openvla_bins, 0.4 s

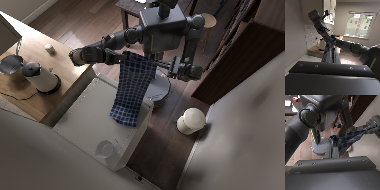R -100 -211 805, 60 -18 78, 75 46 -47, 2. L 74 -172 786, -96 -28 10, 29 -88 38, 3. Camera 1103, 1 -40 -92

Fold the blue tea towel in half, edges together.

135 117 152 130 116 121 0 134 116 153 128 128 128 0
